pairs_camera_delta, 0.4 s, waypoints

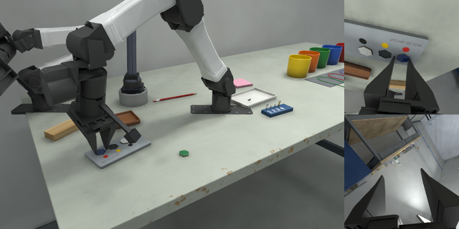R -466 -43 679, 6 64 -77, 90 -36 -23, 75. L -173 80 646, -21 72 66, -73 33 -60, 27. Camera 374, -1 -90 -44

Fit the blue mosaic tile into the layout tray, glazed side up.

L: position x=+5 y=-41 z=-15 rotation rx=-0.7 ry=-0.4 rz=+0.7 grip=+37
